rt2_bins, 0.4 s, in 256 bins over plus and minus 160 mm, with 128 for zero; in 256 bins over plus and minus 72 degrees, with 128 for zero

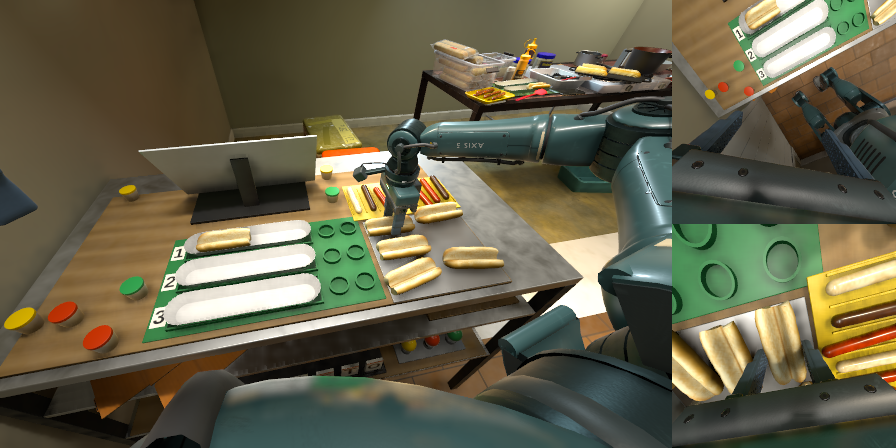R 466 -342 43, -1 0 -100, 97 -25 -1, 49. L 351 140 374, 0 -1 -100, -80 -60 1, 110. Base. Head -24 44. Camera 104 -33 476, 66 -29 -70, -41 -91 0

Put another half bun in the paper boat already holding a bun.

0 129 129 138 129 128 128 153 128 128 128 128 128 128 0 128 128 128 128 128
